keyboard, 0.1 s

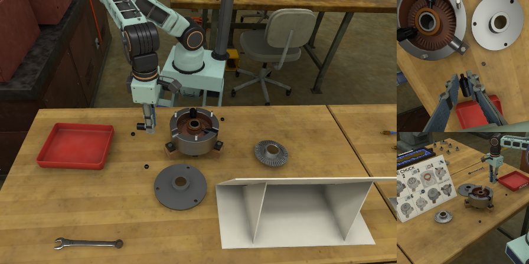R -112 588 580, 0 100 1, -3 1 -100, 21. Base. Camera 1583, 4 73 69, 100 -6 0

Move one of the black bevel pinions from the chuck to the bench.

> a5 f23 e7 x21
